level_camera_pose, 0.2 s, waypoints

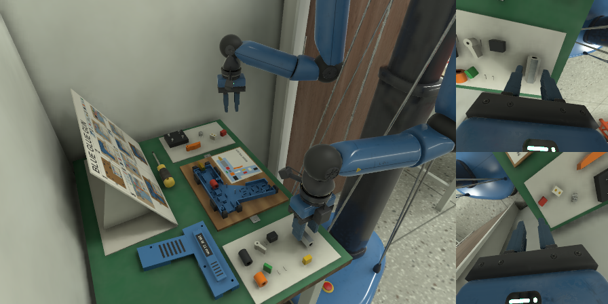R 7 541 946, 0 100 0, -99 0 -10, 27. L 188 609 451, 0 100 0, 89 0 46, 39. Base. Camera 1432, -1 62 78, 100 1 0
R502635486500600500401500490027 L547652363500600500589500546039 B500500500

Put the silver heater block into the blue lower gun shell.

R502635486500600500401500489027 L547656363500600500589500545039 B501500500
